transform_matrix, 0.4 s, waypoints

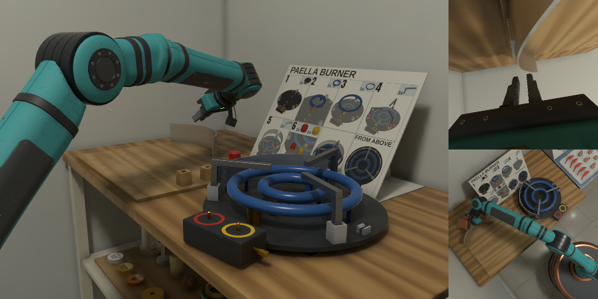R 783 709 100, -34 76 -56, -91 -41 0, 16. Camera 349 -535 327, 37 89 -25, 92 -39 0
matrix: 0.226 -0.914 -0.338 0.783 -0.511 -0.407 0.758 0.709 -0.830 0.001 -0.558 0.100; gripper: 0.016

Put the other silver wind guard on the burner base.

matrix: 0.225 -0.914 -0.338 0.782 -0.511 -0.406 0.758 0.710 -0.830 0.002 -0.558 0.063
